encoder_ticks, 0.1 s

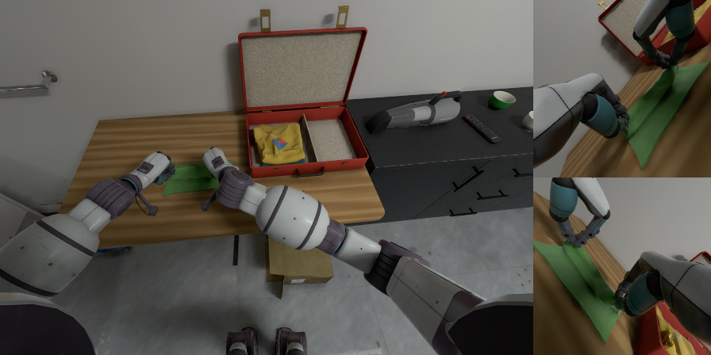R joints 34 16 -63 105 -17 -58 41, 599 172 64, 46 5 -89, 76 50 42, 0, tips 21 42 153, 30 61 154, 6 58 153. L joints -3 51 -12 115 14 -29 22, 582 354 63, 46 5 -88, -84 35 -42, 0, tips 21 -46 152, 30 -58 153, 6 -59 154. Torso joints 560. Base. Head 0 56. Camera 110 0 728, 56 0 -83, 0 -100 0
2438,2225,1334,3243,1854,1390,2514,0,21,42,153,30,61,154,6,58,153,2019,2627,1912,3362,2202,1723,2299,0,21,-46,152,30,-58,153,6,-59,154,560,0,0,2048,2049,2687

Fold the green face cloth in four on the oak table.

2436,2227,1332,3243,1847,1396,2516,0,23,55,149,29,53,151,6,56,152,2015,2623,1915,3363,2196,1724,2298,0,22,-55,149,29,-52,151,6,-56,152,560,0,0,2048,2050,2687
